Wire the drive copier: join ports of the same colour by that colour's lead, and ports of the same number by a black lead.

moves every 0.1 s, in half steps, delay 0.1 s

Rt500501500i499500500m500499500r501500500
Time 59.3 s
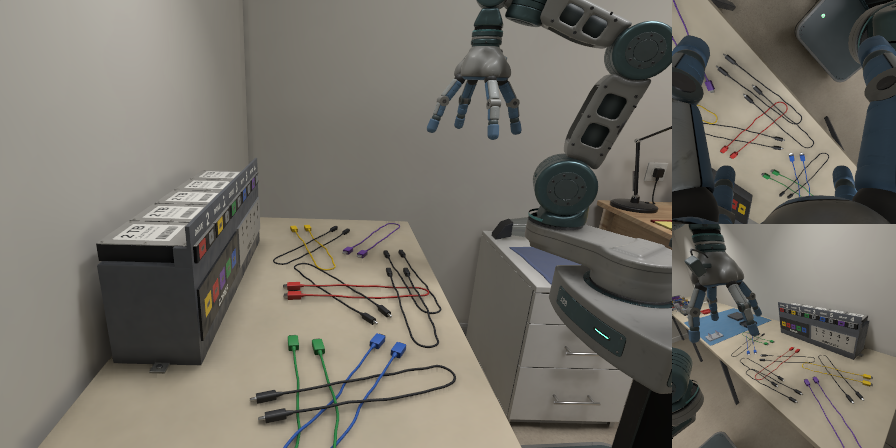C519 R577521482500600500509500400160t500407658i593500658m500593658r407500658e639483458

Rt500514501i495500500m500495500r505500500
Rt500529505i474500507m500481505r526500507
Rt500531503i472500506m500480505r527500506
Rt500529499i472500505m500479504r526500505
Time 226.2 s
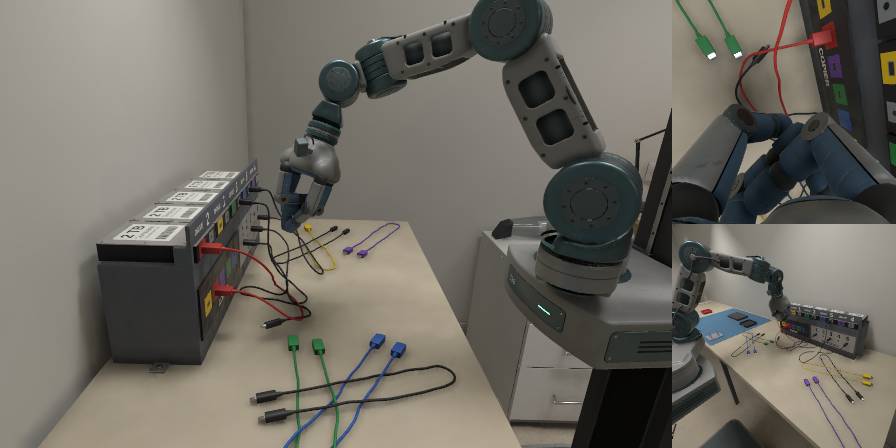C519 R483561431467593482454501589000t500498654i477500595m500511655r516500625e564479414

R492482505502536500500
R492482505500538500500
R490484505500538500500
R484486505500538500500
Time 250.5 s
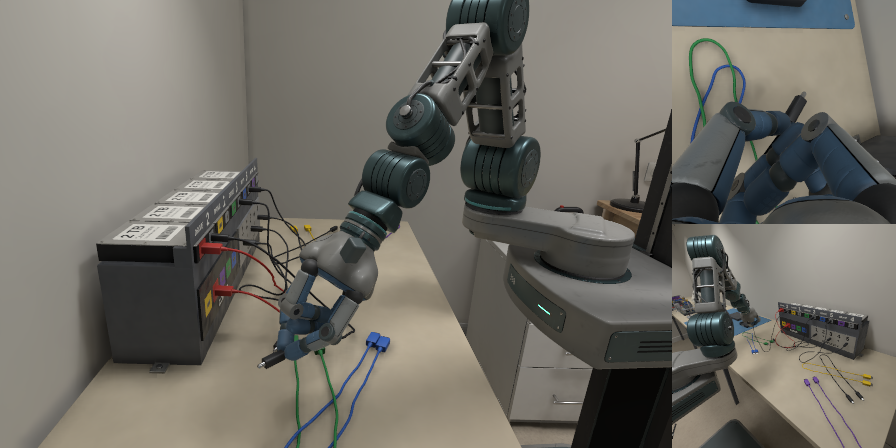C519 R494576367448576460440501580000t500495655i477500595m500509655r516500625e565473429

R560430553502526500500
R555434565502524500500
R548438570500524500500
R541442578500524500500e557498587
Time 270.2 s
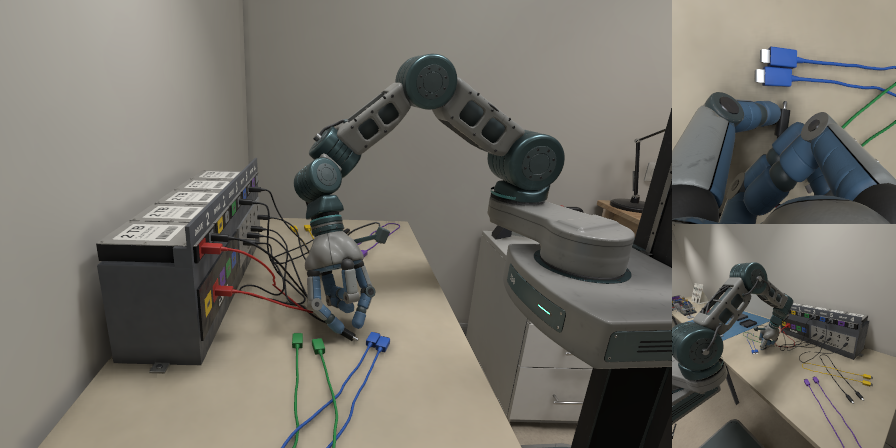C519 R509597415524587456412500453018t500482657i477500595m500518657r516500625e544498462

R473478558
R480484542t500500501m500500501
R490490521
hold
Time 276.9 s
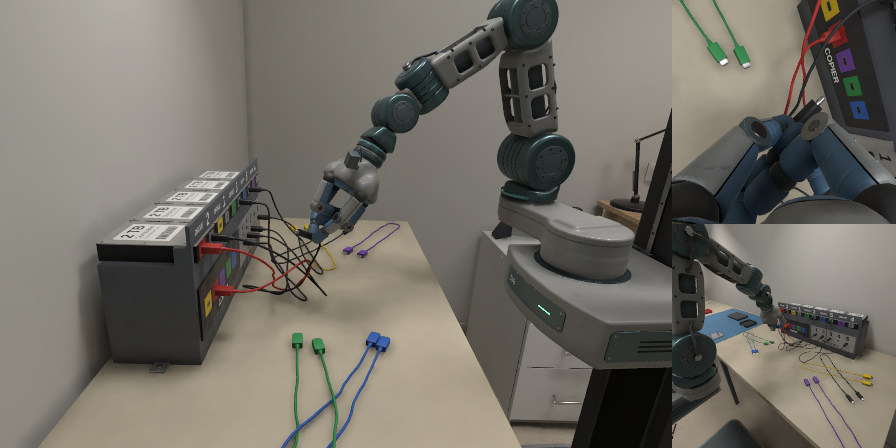C519 R496565433447581475458500591000t500502658i477500595m500520659r516500625e587471464

R481474508500538502500
R469472505500538502500t500518489
R444472499500538502500
R422474493502534502500
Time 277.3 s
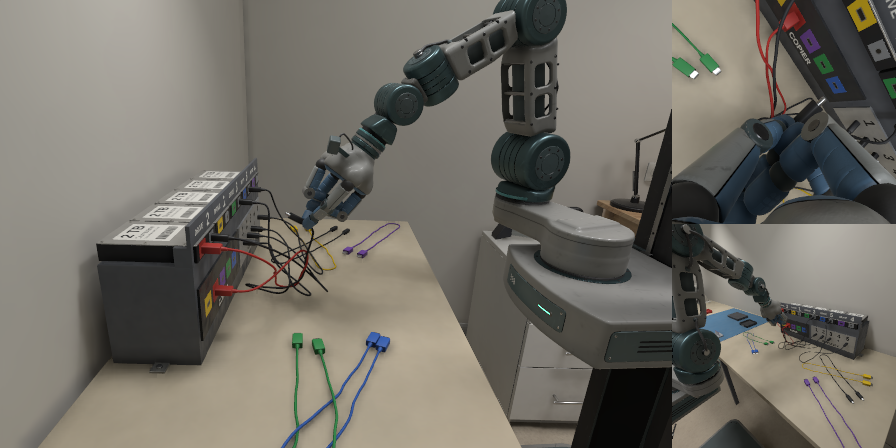C519 R489559435441580490484501599000t500502658i477500595m500520659r516500625e586470461

R412482494502526502500e435520468
R416490497500516502500
R434498502500508502500
R446504501
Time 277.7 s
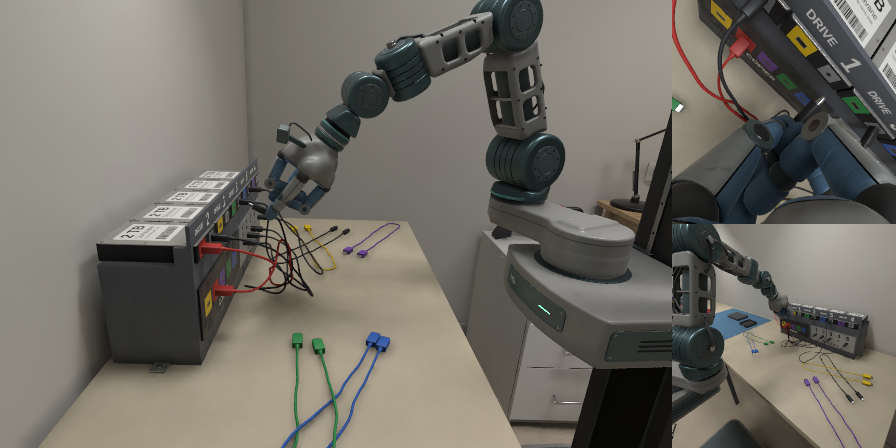C519 R472557434440580498498501600000t500502658i477500595m500521659r516500625e573474455

R470504499
R492500501
hold
hold
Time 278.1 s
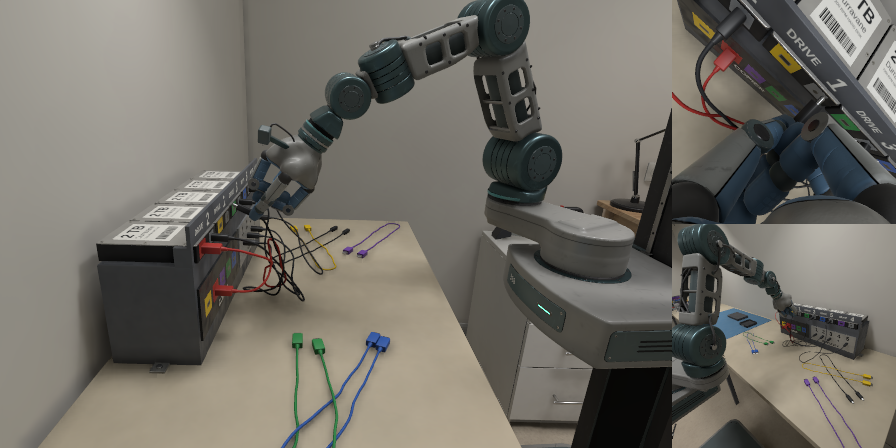C519 R468557434440580499498501600000t500502658i477500595m500521659r516500625e570475454

R498498498501500490500
R498496498502500482500t500518489
R494496495502500474500
R495496494501500470500
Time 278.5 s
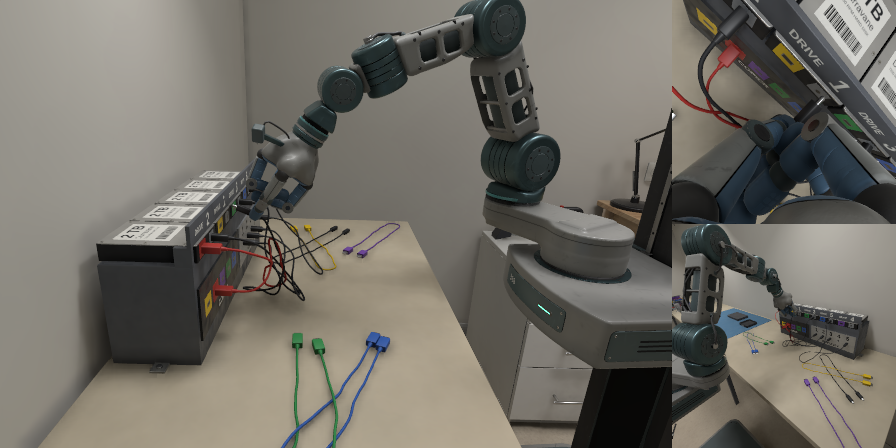C519 R468557434449586499498500600000t500502658i477500595m500521659r516500625e566476453

R497494494501502470500t500519489
R496496496500500474500m500478490
R498496498502500480500
R498498498501500486500
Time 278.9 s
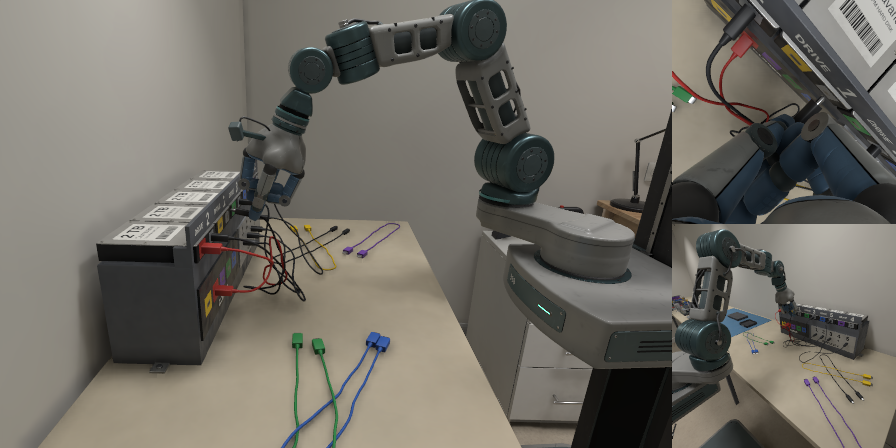C519 R467556433467594500499500600000t500502659i477500595m500517659r516500625e557478451

R498500498501500492500
hold
hold
hold
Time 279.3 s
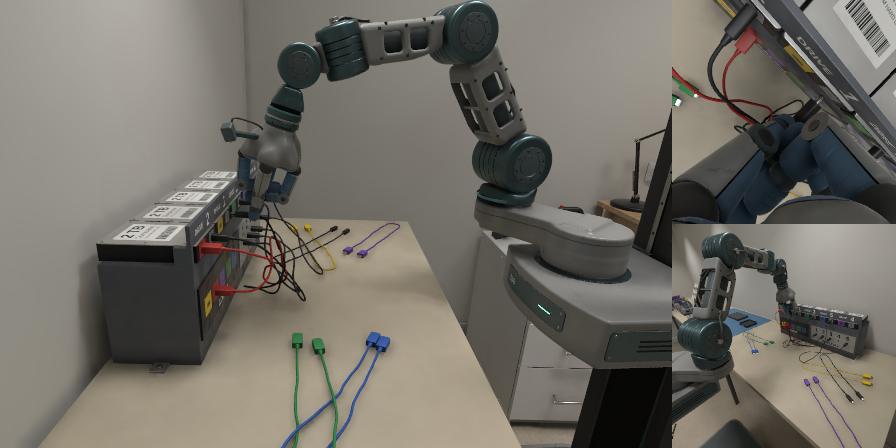C519 R467556433470595500498500600000t500502659i477500595m500517659r516500625e555479450

R497506506498498504500
R493512513497496508500
R489514515
R489512507
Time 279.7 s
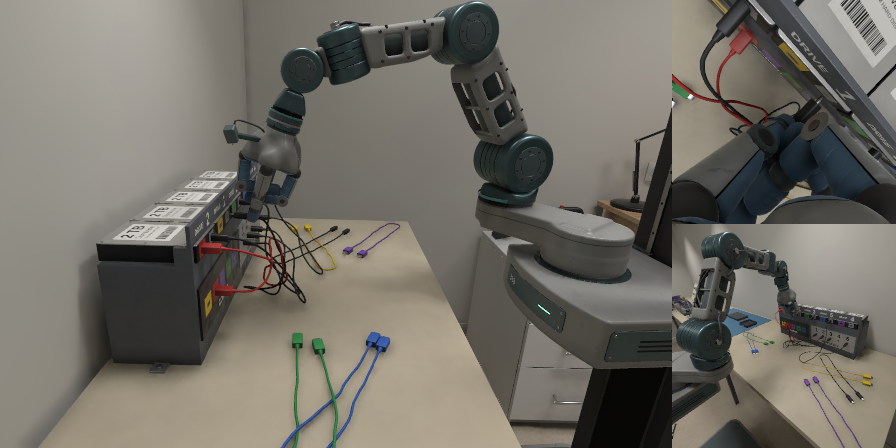C519 R466558435467594498497501600000t500502659i477500595m500517659r516500625e556479451

R492506503
R496500502500500502500
R498498502
hold
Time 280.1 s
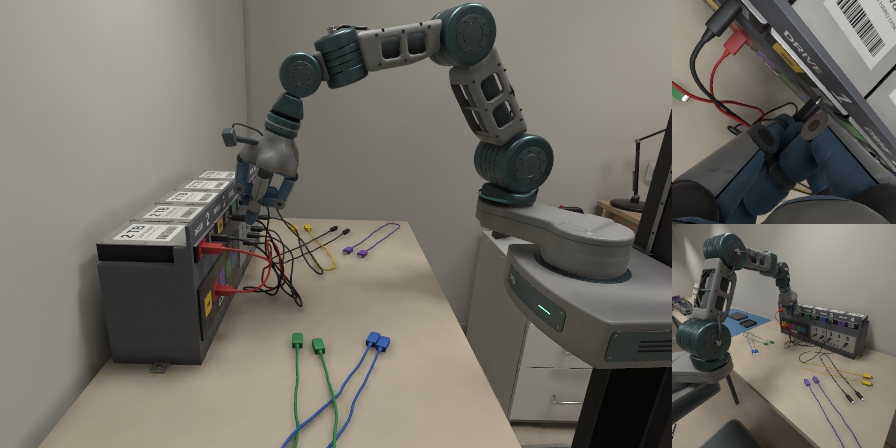C519 R465559435466594498497501600000t500502659i477500595m500517659r516500625e555480452

hold
R496498500
R494496497
R488498497
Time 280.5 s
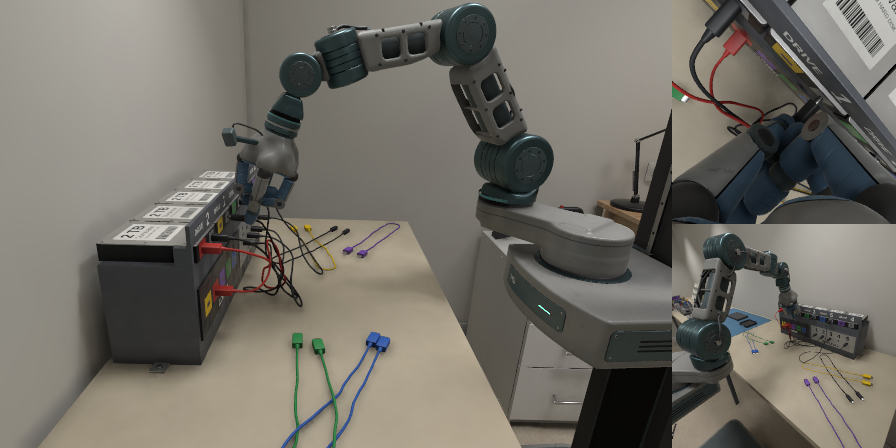C519 R465559435467594498497501600000t500502659i477500595m500517659r516500625e555480451

R484498499
R478500500
R474498498
R474498498
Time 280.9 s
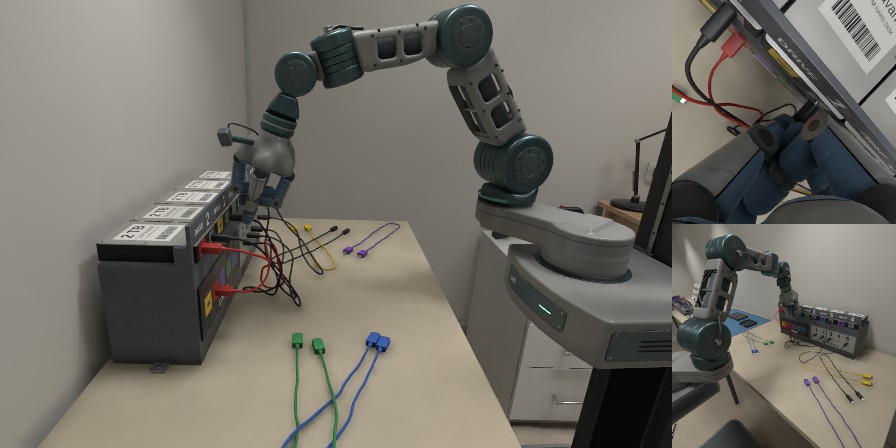C519 R463559435468595498497501600000t500502659i477500595m500516658r516500625e552481451

hold
R478498498500498504500
hold
hold
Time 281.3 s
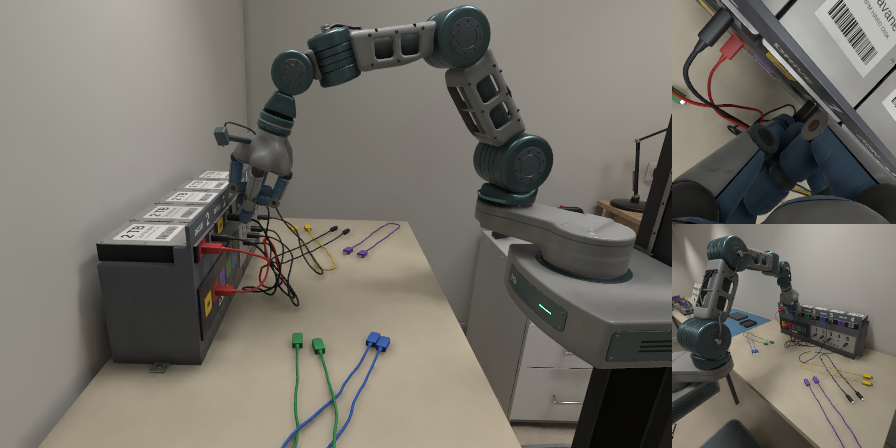C519 R463559435468595498497501600000t500502659i477500595m500516658r516500625e552481451

R482502500
hold
R480502500
R478504498
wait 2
R494502499t500512493i499500501m500489495r502500497
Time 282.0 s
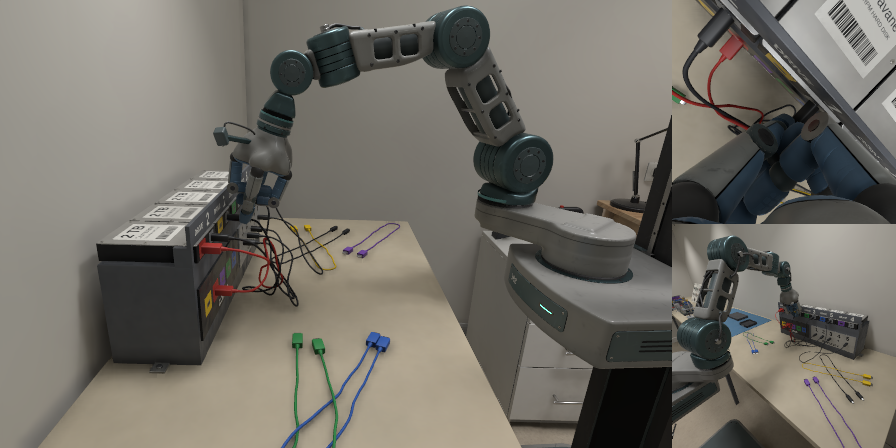C519 R463559435468595499497501600000t500502659i477500595m500516658r516500625e551481450

R506502501
R508502499
hold
Rr502500498
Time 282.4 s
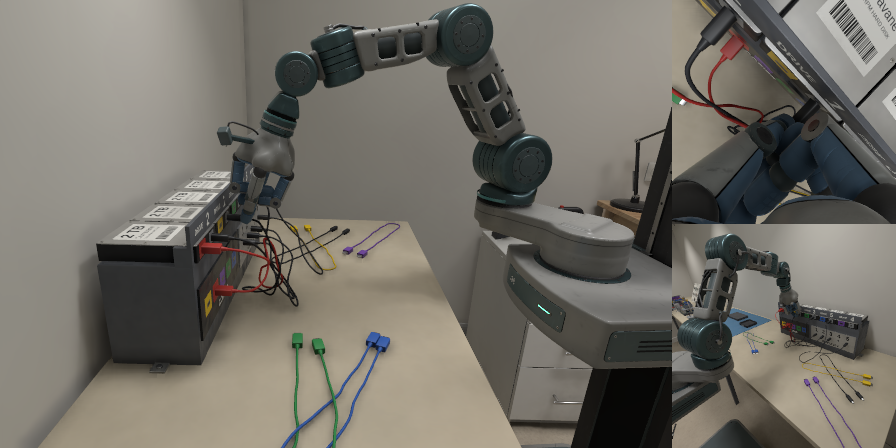C519 R463559435466594498496501600000t500502659i477500595m500516658r516500625e554480451

hold
Rt500498501m500501500
hold
Rm500501500
Rt500498500m500501500
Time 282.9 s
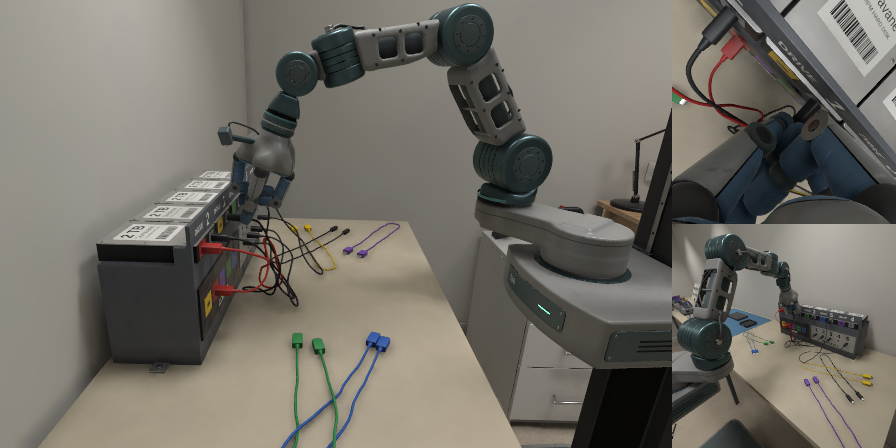C519 R463559435466594498496501600000t500499661i477500595m500518658r516500625e554480451

R502502500t500498500m500501500
hold
Rt500498500m500501500
Rm500501500
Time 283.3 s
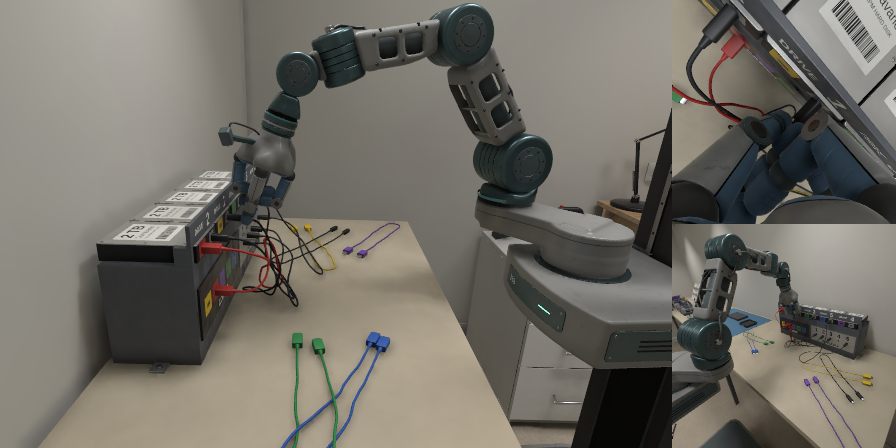C519 R464559435466594498496501600002t500497660i477500595m500518658r516500625e554480451

Rt500498500
Rm500501500
Rt500498500m500501500
hold
Rt500498500m500501500
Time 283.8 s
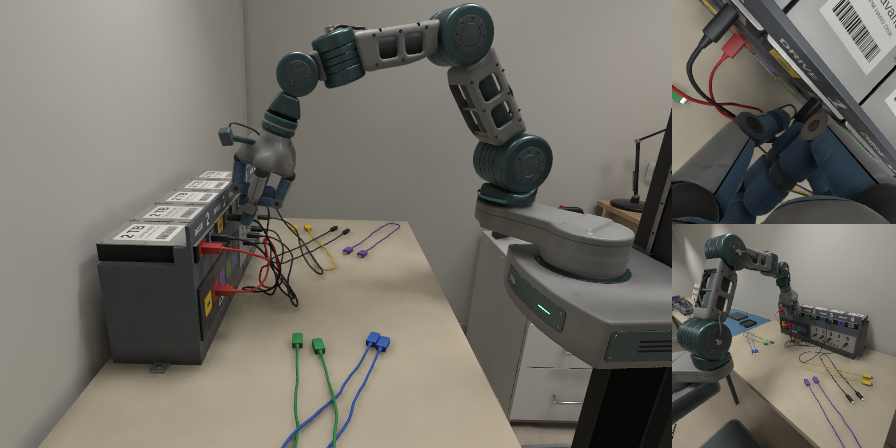C519 R464559435467594498496501600006t500495660i477500595m500519658r516500625e554480451

R504498500m500501500
R519478508t500498500
R541460514500502502500t500498500
R564468500499512506500
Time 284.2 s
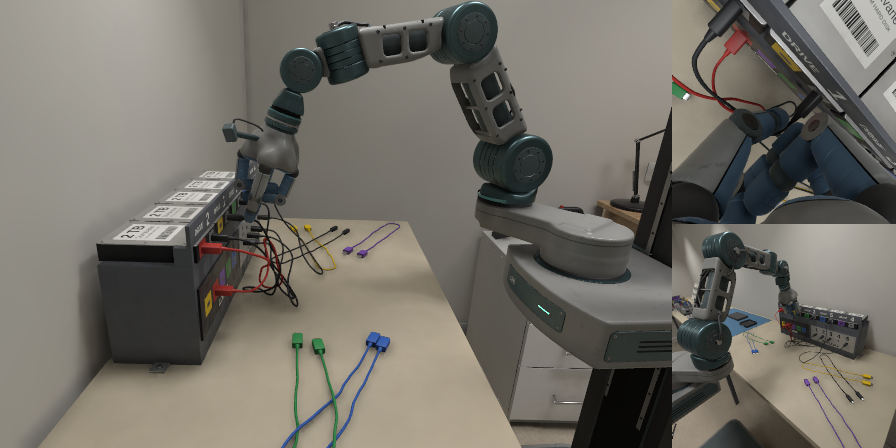C519 R468555436466594498497501600008t500493660i477500595m500520658r516500625e559477453

R578490479501524512500t500498500
R582508461503530514500
R580514459503534516500t500498500
R578518461503534516500t500498500
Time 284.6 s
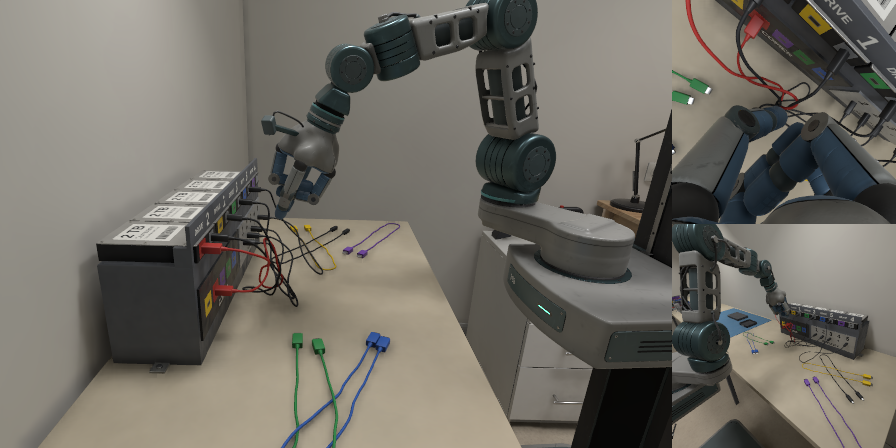C519 R485555430457590507517501599010t500491660i477500595m500520658r516500625e574472452

R578518459505532514500
R576518458507532515500t500498500
R570518462507530515500t500498500e511506465
R555514471507524511500
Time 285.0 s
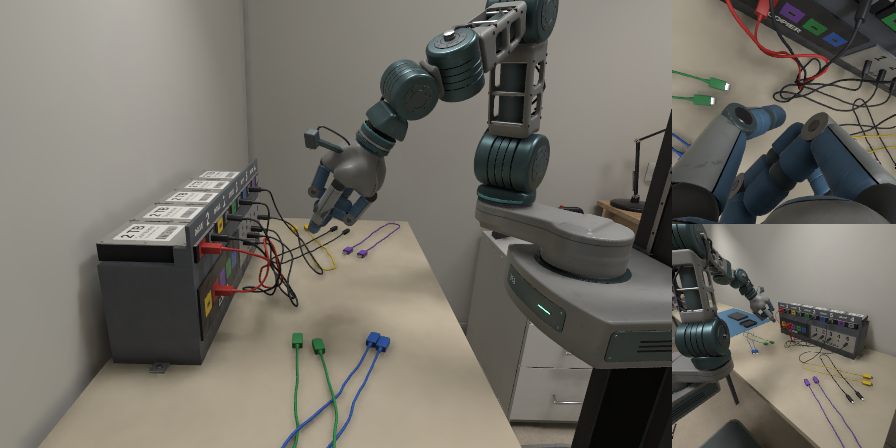C519 R500558422449584521539501592013t500488660i477500595m500520658r516500625e580471447

R540508479505518506500t500498500
R519506488502510502500t500498500
hold
Rt500498500
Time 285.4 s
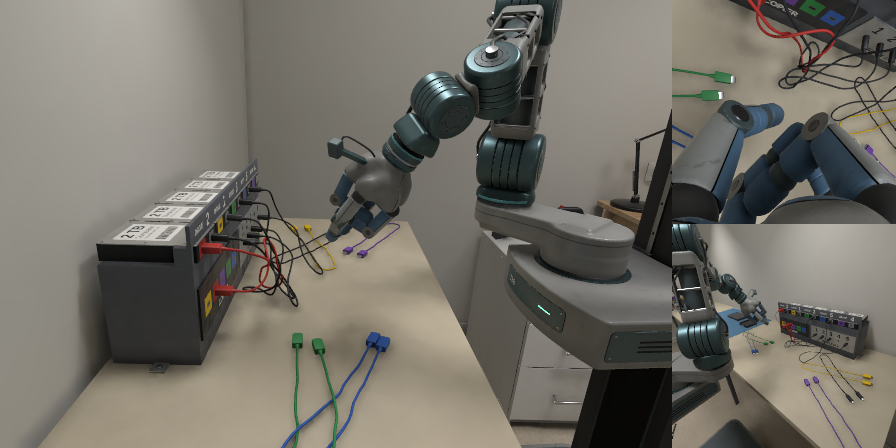C519 R506559419448581527547501588015t500486660i477500595m500520658r516500625e580472443

Rt500498500
hold
Rt500498500
R497506494502506500500t500496497i499500503r504500495
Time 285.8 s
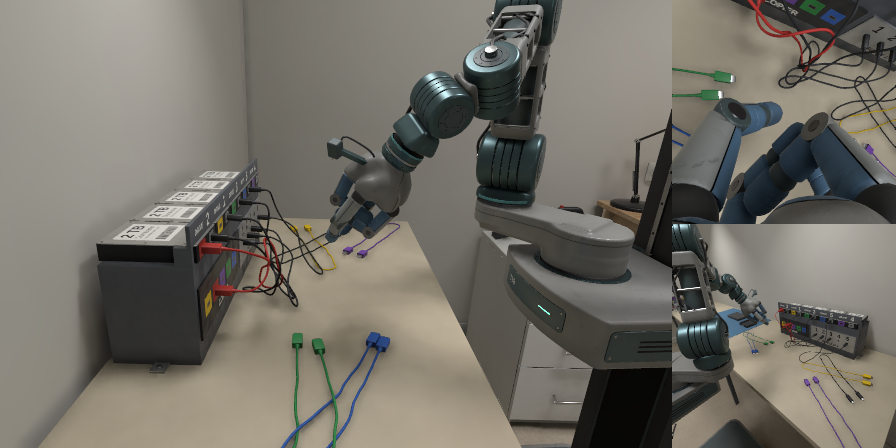C519 R505559419449582527547501588017t500484660i477500595m500520658r516500625e580472443

R492520481502516502500
R485534469502526502500t500497498
R481540460502532502500
R480542458502534502500
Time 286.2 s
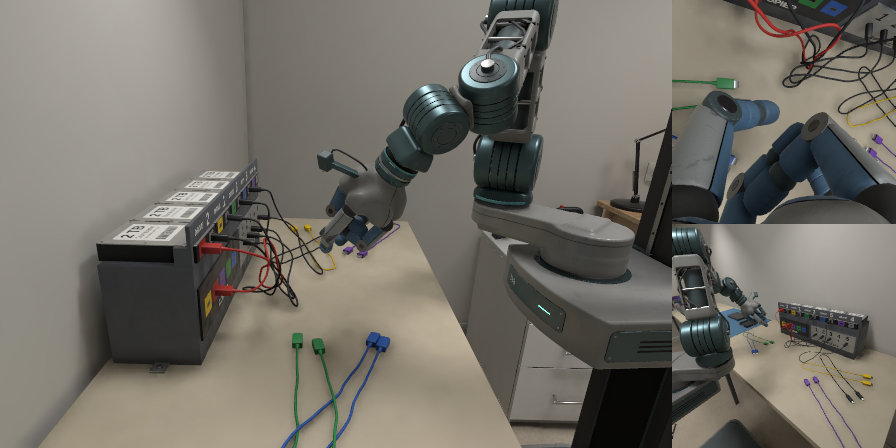C519 R503566414453581536561500579021t500480657i477500595m500520658r516500625e572476430

R478544458502534502500
R478544458502536502500
R478544458502536502500
R478544458504534502500
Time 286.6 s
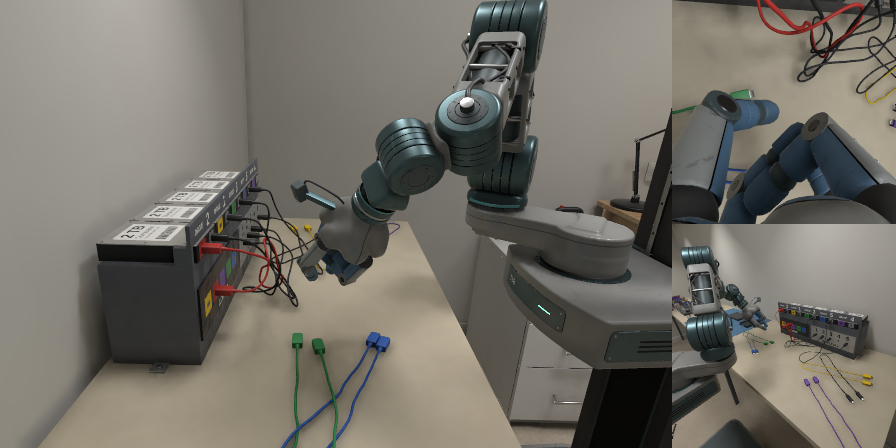C519 R498575405464580548580500560021t500480657i477500595m500520658r516500625e561486412

R478544458504534502500
R478546458504536502500
R477544460502536502500
R477542460502534502500
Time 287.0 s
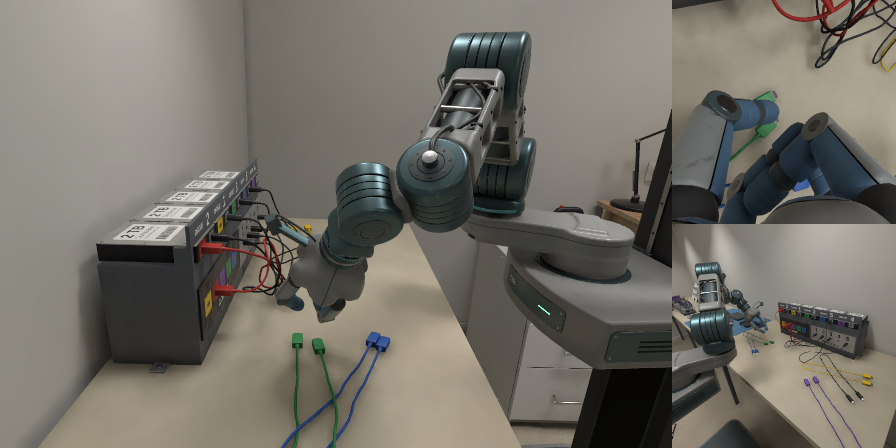C519 R494585396477578558593500537021t500480657i477500595m500520658r516500625e549499394

R477540462504532500500
R481536466504528500500
R486528475502520500500
R491516487500512502500
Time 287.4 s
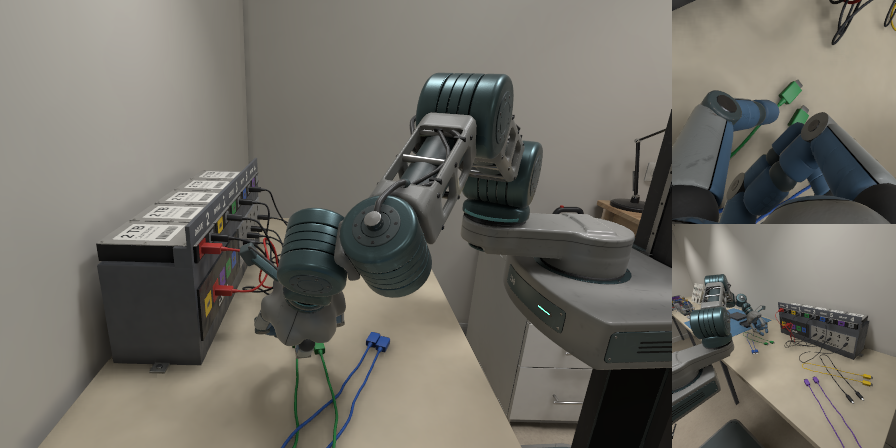C519 R490592389490577563599499517021t500480657i477500595m500520658r516500625e540510380

R496506496500506502500
hold
hold
hold
R496514520500504500500
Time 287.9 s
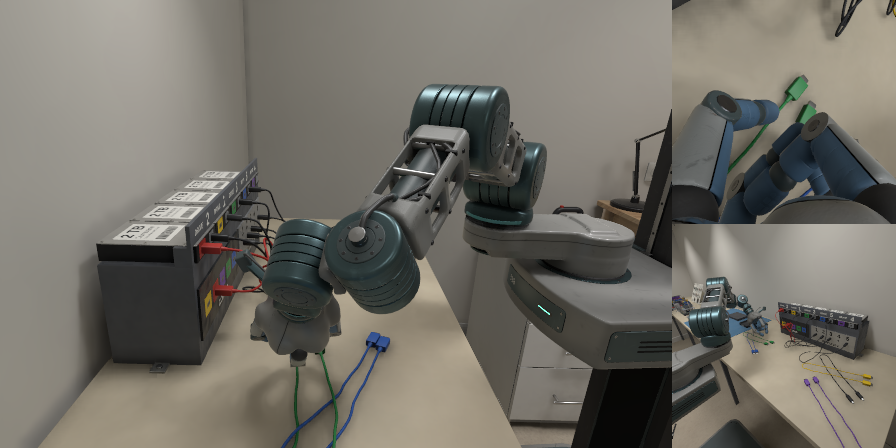C519 R490593389491577564599500514021t500480657i477500595m500520658r516500625e539511378

R497530540500508500500
R496538546500510500500
R497538536500508500500e490532527
R500536524e494538522
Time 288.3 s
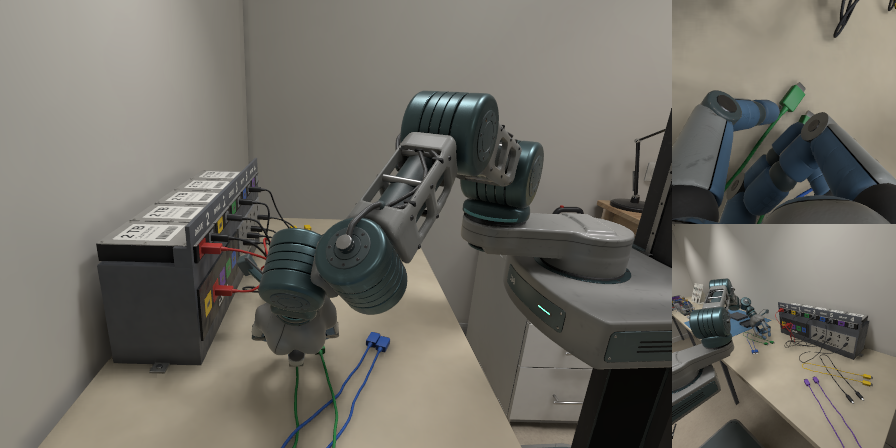C519 R489599396495576564600500508021t500480657i477500595m500520658r516500625e537516384

R501530516498502500500
R501516508
R500508502m500501500
Rm500502500
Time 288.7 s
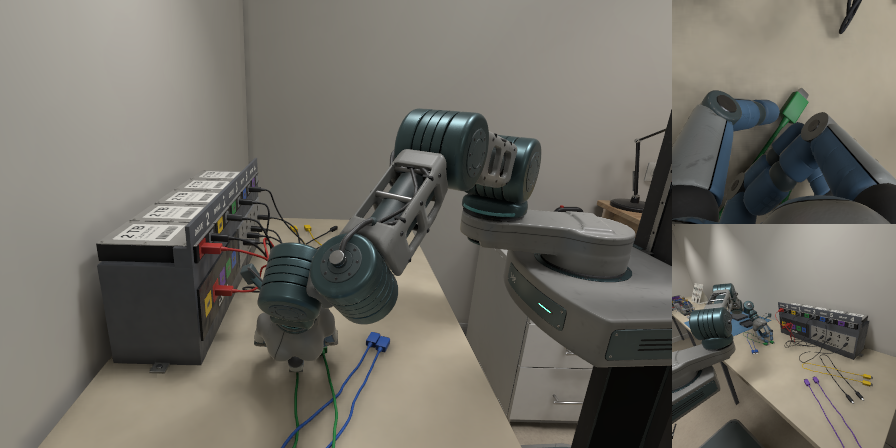C519 R490603399495577564600500507020t500480657i477500595m500519657r516500625e537519386

Rt500499500m500503500
Rt500510500m500489499
Rt500522493m500479490
hold
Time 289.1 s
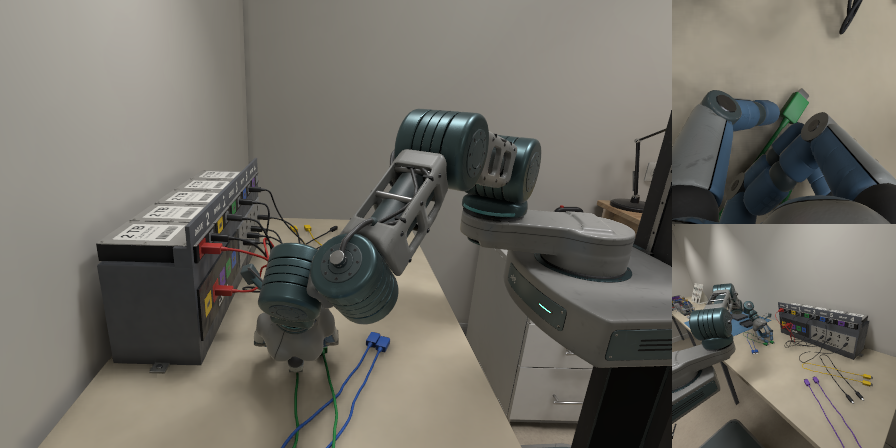C519 R489603399495577564600500507013t500484657i477500595m500516657r516500625e537519386

Rm500487492
Rm500487492
hold
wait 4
R504480500
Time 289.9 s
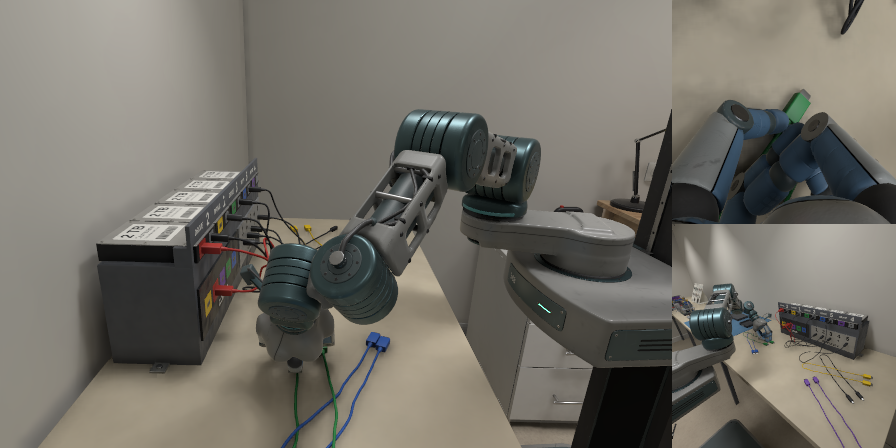C519 R489604399495577564600501507000t500493655i477500595m500511655r516500625e537519386

R506458497
R509448493
R509458493
R504476496
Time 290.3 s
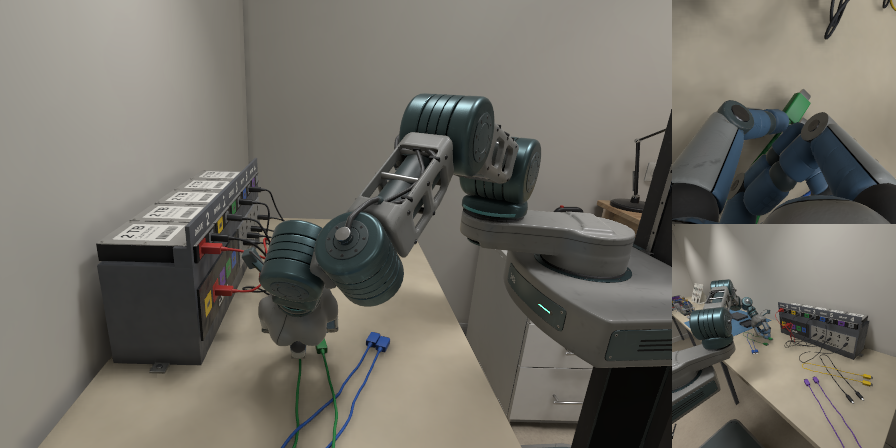C519 R491595398495577564600500507000t500493656i477500595m500511655r516500625e538513386

hold
hold
R500500500
R502498500502498500500
R508488501502488500500
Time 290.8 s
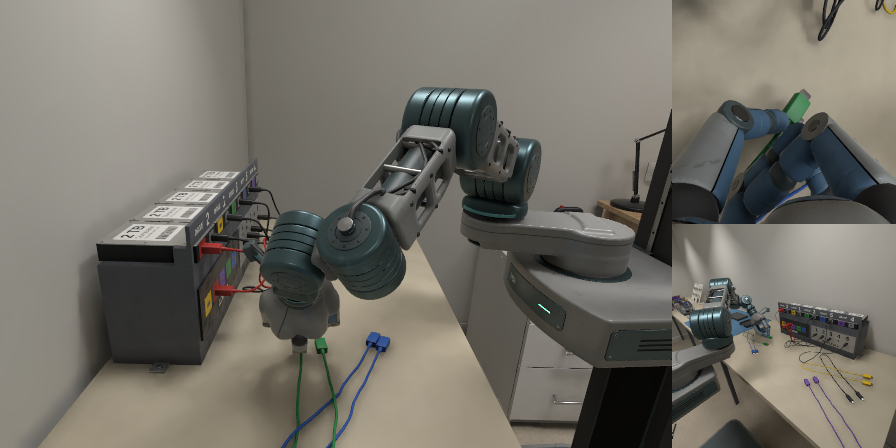C519 R491594398496577564600500507000t500493656i477500595m500511655r516500625e538512385

R514476499500478502500
R520468502500470502500
R520466504500464500500
R518466506500462500500
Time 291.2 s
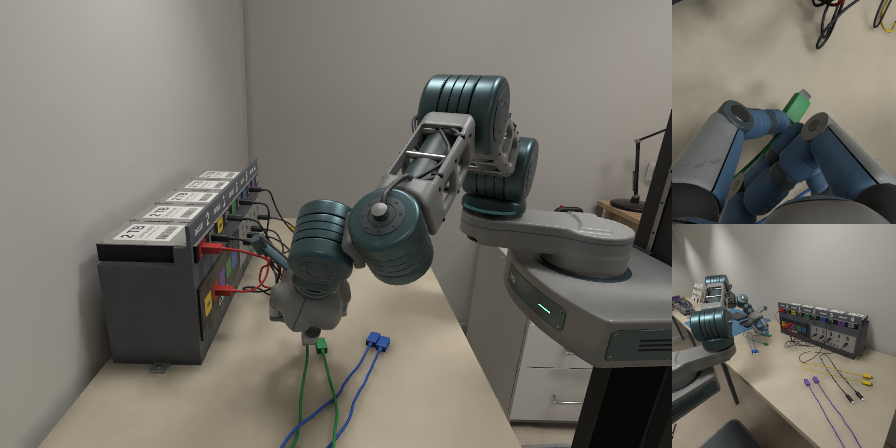C519 R494589398484576563597501525000t500493656i477500595m500511655r516500625e547505392

R513466511500462502500
R509468515500462502500
R504472518500464502500
R500472520500464500500
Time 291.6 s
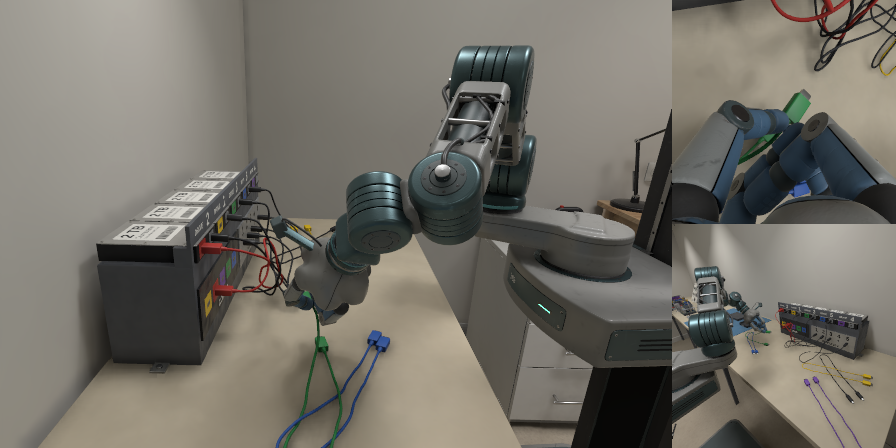C519 R496582400466576555586502551000t500493656i477500595m500511655r516500625e557496403

R500472522500462500500
R500474522500462502500
R500474524500462502500
R498476528500462502500
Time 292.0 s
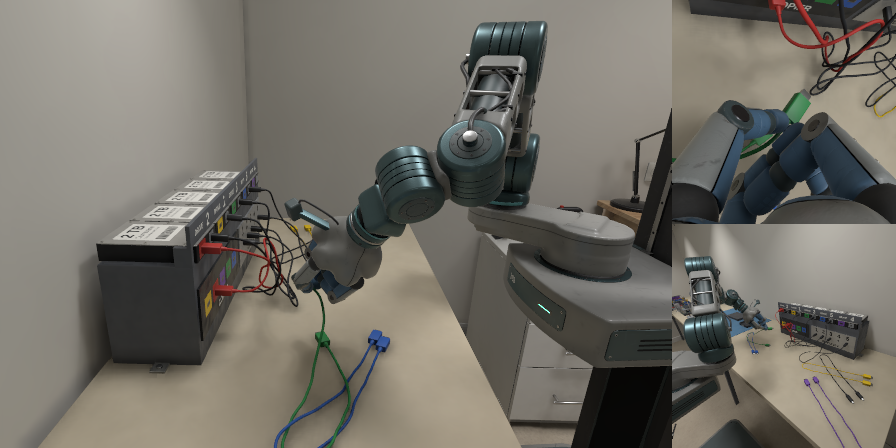C519 R495576404451575544568502573000t500493656i477500595m500511655r516500625e565487416

R497480532500462502500
R495484538498462502500
R494488542498462500500
R494490546498464500500
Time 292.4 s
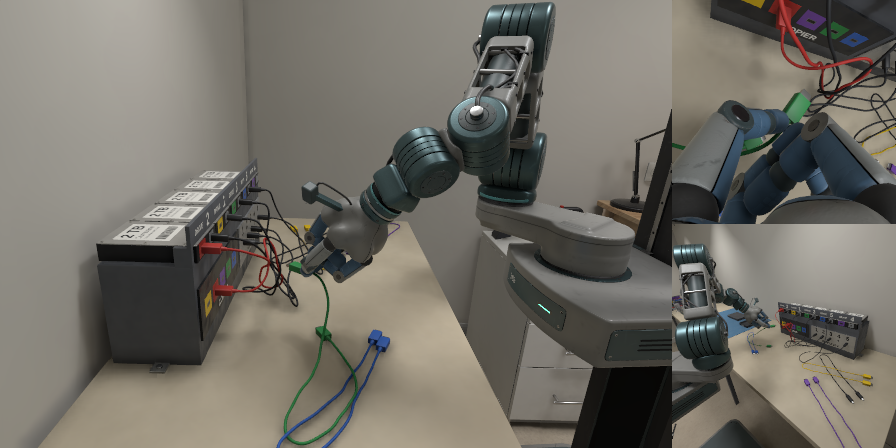C519 R494572411440575528545503589000t500493656i477500595m500511655r516500625e573480431

R494492548498464502500
R494494550498462502500
R492494551500462500500
R482494549498464500500
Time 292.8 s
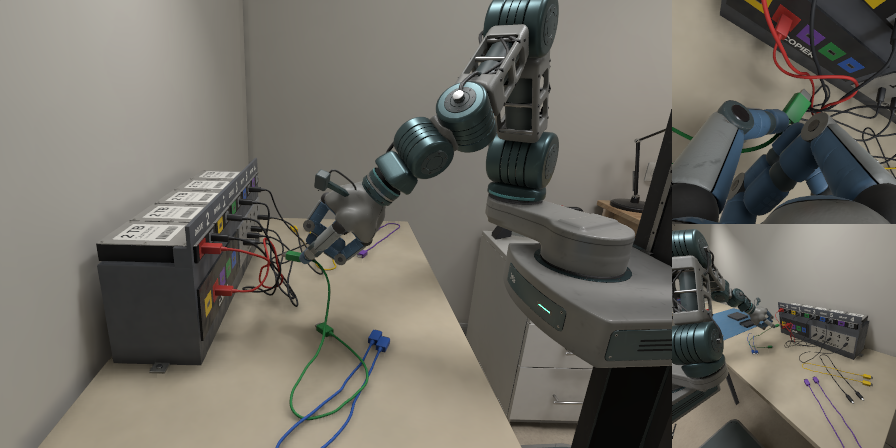C519 R492570421434574510519504598000t500493656i477500595m500511655r516500625e579475446

R470494544498466500500
R453494530498476502500
R436498515
R430502502
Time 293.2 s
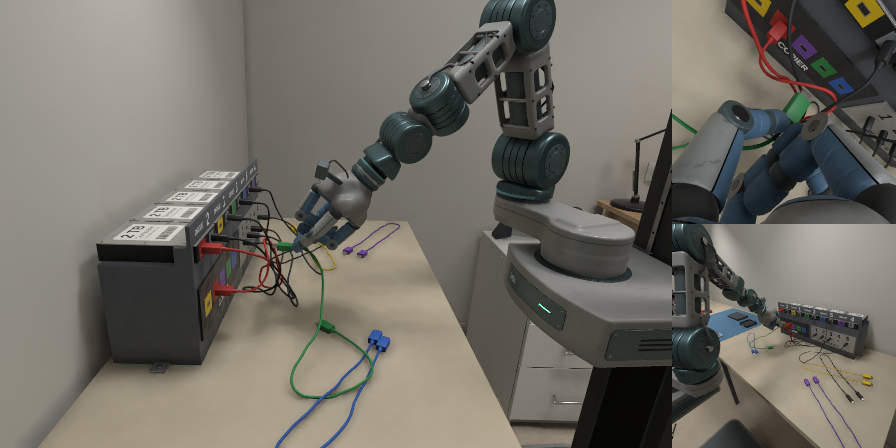C519 R485569428433574495499505600000t500493656i477500595m500511655r516500625e576475453

R432504500
R445512505500500500500e462522495
R457524510
R475534514
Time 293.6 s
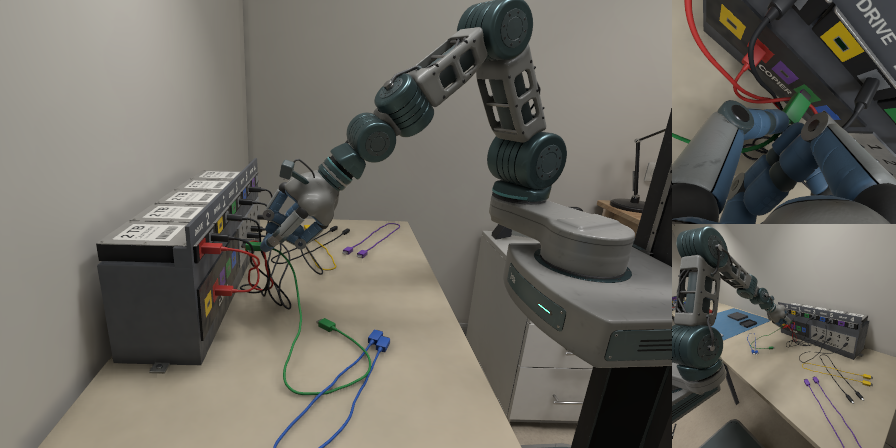C519 R471572429433574495498505600000t500493656i477500595m500511655r516500625e567479451

R486540517
R494542518
R496538518
R497524510
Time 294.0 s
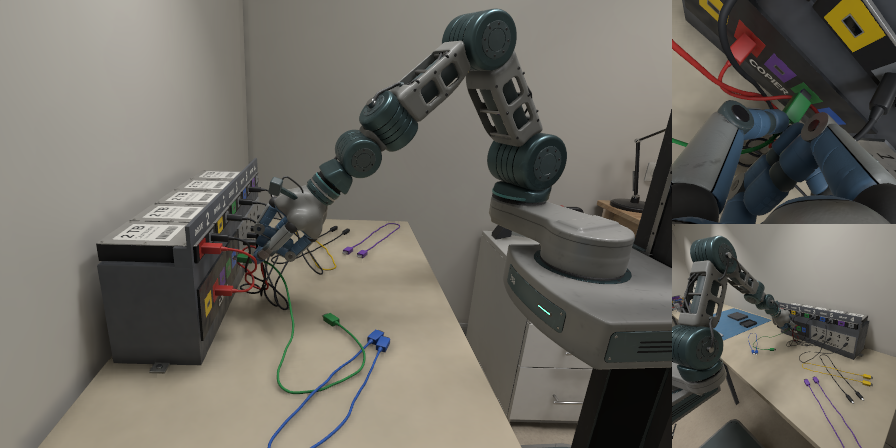C519 R468580432433574495498505600000t500493656i477500595m500511655r516500625e562483451

hold
hold
hold
R494500499509498493500
